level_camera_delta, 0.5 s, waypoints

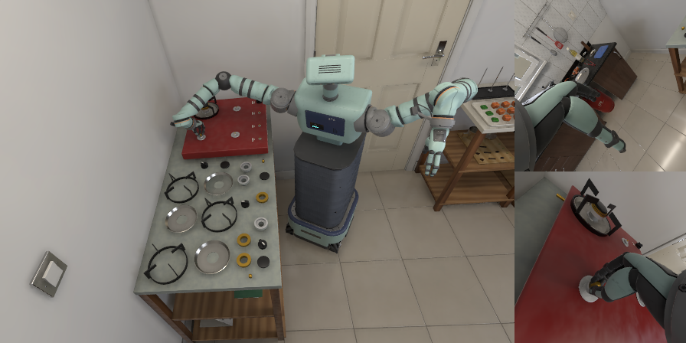R -413 1034 1259, 0 100 0, 49 0 87, 5, tips 12 31 104, 19 47 106, 5 50 105. L 477 733 671, 0 100 0, 24 0 97, 81, tips 13 10 103, 18 -89 104, 3 -90 105. Base. Camera 1118, -7 73 68, 100 9 0

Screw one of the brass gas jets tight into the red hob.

R500501501499616500495t503518493i499489496m500491496 L500500500500500500500 B500500500
